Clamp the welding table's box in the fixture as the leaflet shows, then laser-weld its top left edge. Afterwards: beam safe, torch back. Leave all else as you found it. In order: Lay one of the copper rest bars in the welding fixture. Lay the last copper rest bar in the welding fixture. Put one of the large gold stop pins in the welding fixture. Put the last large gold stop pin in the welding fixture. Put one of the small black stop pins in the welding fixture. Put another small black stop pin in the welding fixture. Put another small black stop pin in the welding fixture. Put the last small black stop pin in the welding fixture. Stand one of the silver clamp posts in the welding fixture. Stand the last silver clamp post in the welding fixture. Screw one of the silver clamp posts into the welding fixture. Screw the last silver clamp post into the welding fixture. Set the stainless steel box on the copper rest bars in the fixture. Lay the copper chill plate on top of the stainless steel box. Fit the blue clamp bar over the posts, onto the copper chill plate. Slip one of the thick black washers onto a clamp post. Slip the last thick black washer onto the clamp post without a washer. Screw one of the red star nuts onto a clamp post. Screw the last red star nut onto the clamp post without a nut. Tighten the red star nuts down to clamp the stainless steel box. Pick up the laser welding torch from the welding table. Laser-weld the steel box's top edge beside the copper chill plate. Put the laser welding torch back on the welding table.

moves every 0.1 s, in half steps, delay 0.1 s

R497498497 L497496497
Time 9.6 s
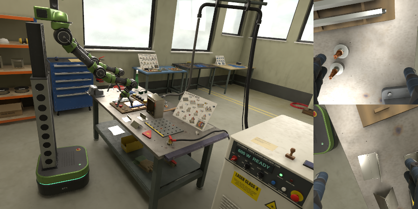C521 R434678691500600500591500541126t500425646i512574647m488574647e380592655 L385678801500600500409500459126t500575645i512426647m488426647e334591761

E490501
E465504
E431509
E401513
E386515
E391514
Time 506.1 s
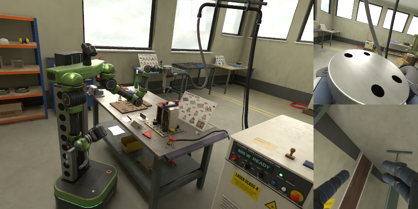C521 R405683466490559420588542521056t500463645i512536646m488536646e367709551 L538586742580501561560486421020t500530644i512495641m488490641e460669704

R494500499 B512492514
B506495507
B508491511
B516481522
B525471534
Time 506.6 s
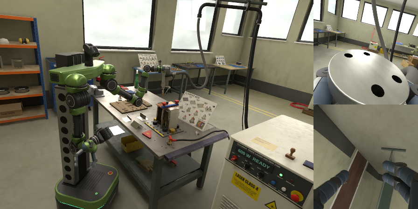C521 R417682463495559419587542525056t500463645i512536646m488536646e375709544 L533586747576501565564485425020t500530644i512495641m488490641e459669702

B533462543
B539456551
B543452556
B545450559
B545450560
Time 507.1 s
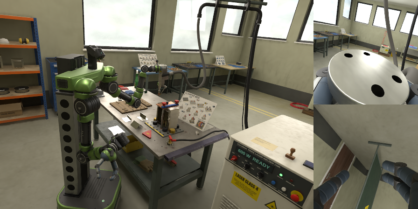C521 R458683447510559420581542541056t500463645i512536646m488536646e401709521 L522586746563501577577486437020t500530644i512495641m488490641e456669691

B543452558
B540456553
B535461546
B528468538
B520477528
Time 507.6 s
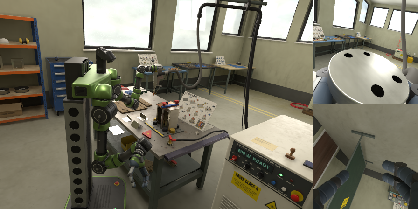C521 R499683440524559423573542555056t500463645i512536646m488536646e430709503 L509586746549501587587486452020t500530644i512495641m488490641e453669680

B511487516
B505493507
B503490509
B507479520
B512466532
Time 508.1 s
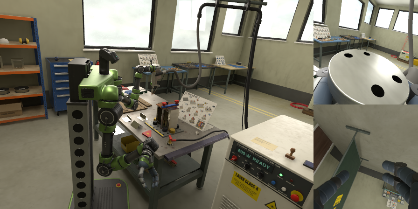C521 R510682440528559424570542558056t500463645i512536646m488536646e438709498 L502587747544501590589485457020t500530644i512495641m488490641e451669676

B516454542
B520446550
B522440556
B524438559
B524437560
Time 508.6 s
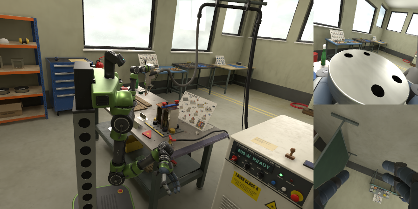C521 R545683434541559431558542570056t500463645i512536646m488536646e463709479 L484586734527500596595486473020t500530644i512495641m488490641e445669657

B524439558
B521443554
B518450547
B514460538
B510471527
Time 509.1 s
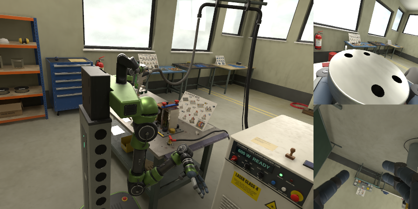C521 R580683435553559439545542579056t500463645i512536646m488536646e491709465 L466585720509500600599486491020t500530644i512495641m488490641e441669637

B506483516
hold
hold
hold
hold
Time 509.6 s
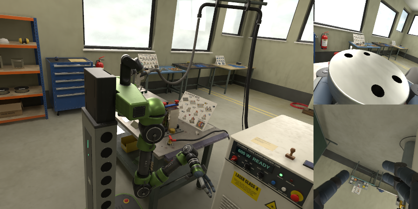C521 R585683437555559440542542580056t500463645i512536646m488536646e496709464 L462586718507501600599486494020t500530644i512495641m488490641e441669634

hold
hold
hold
hold
hold
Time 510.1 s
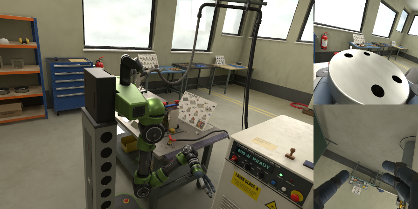C521 R585683436554559440542542580056t500463645i512536646m488536646e496709464 L463586718507500600599486494020t500530644i512495641m488490641e441669634

hold
hold
hold
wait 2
R516492535508490484500t500506500i500494500m500494500 L527486484493512496500
R535484575515480467500t500512500i500488500m500488500 L556482475488522497500
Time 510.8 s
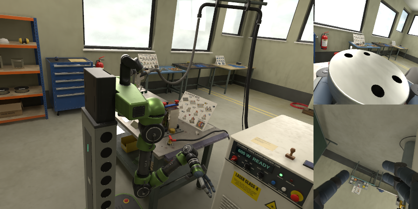C521 R585683437555559441542542580055t500463645i512536646m488535646e496709464 L463586718507501600599486493020t500530644i512495641m488490641e441668634

R546476613523472452500t500512500i500488500 L583478467484532496500
R546474627527470449500t500508498i500494499m500494499 L590478463483534496500
R537470637534468449500t500502500i500498500m500498500 L590478463483536496500
R530466642540468448500t500508498i500494499m500494499 L586478464483536496500
R521462646545468452500t500517494i500486496m500486496 L585480466483536496500
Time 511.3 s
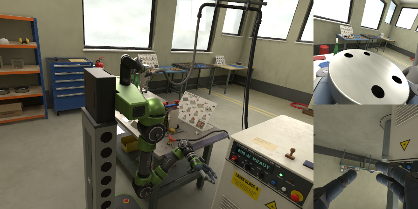C521 R594677462581544463535514593032t500476645i512524646m488524646e498709463 L480584712528510596595483474020t500530644i512495641m488490641e446663637

R513460646549470455500t500502500i500498500m500498500 L585478466483536496500
R504460646554470458500t500493503i500504502m500504502 L587478466483536496500
R498458644557472461500 L587476464483536496500
R490458644562474466500 L587478464483536496500
R484456644565474471500i500501500 L587478464482536498500
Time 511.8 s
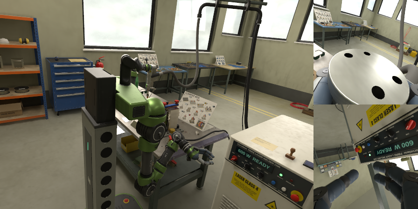C521 R597669494597523493513471595028t500477646i512522647m488522647e503709467 L499582707550518585586477454020t500530644i512496641m488490641e453656640

R480456645568476476500 L587480464480536497500
R475456646569476480500 L587478466480536497500
R471458645571478487500 L585478466480536497500
R465456644572480492500 L581478467482534498500
R464456643573480498500 L556482473486526498500
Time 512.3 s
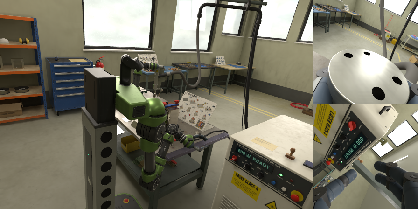C521 R592660526599505516492430571029t500476646i512523647m488523647e508708479 L519580701569525568572470438020t500530644i512496641m488490641e460650642

R460456642571482504500
R458456642569482511500
R453454643568482515500 L496488493
R451454642565482521500
R451454642562482524500
